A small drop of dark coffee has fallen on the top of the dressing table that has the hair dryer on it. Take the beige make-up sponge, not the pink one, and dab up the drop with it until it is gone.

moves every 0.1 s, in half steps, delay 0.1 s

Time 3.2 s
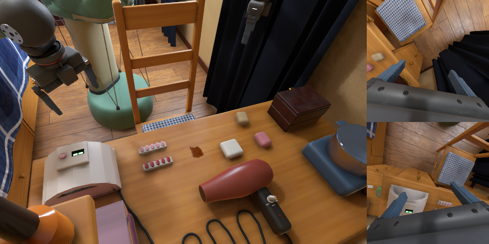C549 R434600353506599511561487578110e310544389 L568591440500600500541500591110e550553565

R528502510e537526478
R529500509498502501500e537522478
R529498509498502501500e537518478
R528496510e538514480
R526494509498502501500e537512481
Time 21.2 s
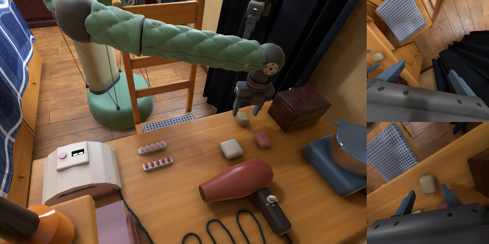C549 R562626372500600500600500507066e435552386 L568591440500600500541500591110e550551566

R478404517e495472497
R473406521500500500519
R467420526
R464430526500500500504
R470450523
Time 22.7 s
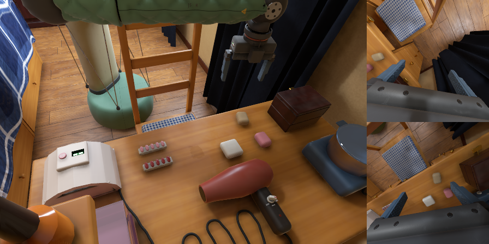C549 R552597380500600500600500507110e424543381 L568591440500600500541500591110e550552566

hold
hold
hold
hold
hold
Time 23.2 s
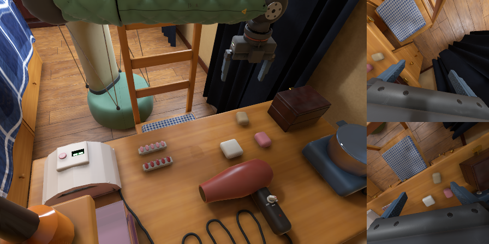C549 R552597380500600500600500507110e424543381 L568591440500600500541500591110e550552566

hold
hold
hold
hold
hold
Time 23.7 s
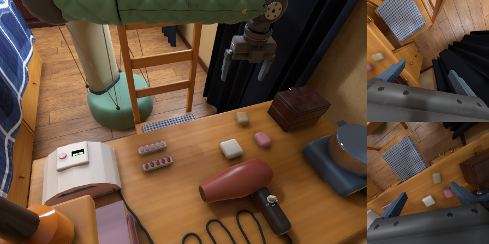C549 R552597380500600500600500507110e424543381 L568591440500600500541500591110e550552566

done
